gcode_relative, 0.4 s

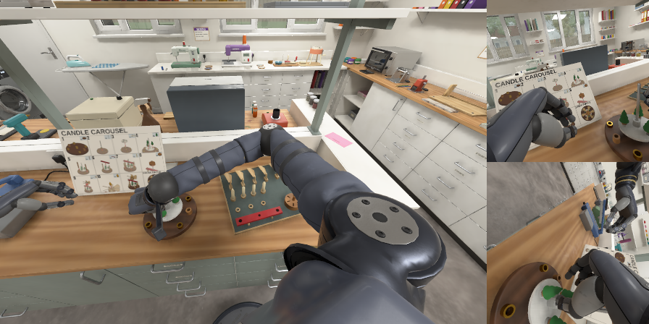R 534 -24 140, 34 -22 -91, 53 85 0, 18, tips 15 24 124, 15 71 126, 6 44 75, -10 40 66, -21 39 60. L 685 153 212, -9 -62 -78, -69 60 -40, 5, tips 15 -37 125, 21 -57 126, 4 -57 126, -12 -57 122, -28 -60 109. Base. Head -41 43. Camera 112 -55 638, 55 -48 -68, -66 -75 0

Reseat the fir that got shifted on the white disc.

T1 G91 G1 X8.5 Y-5.2 Z-21.5 A-0.4 B0.4 C0.0 S18.4
T2 G91 G1 X0.0 Y0.0 Z0.0 A0.0 B0.0 C0.0 S5.2
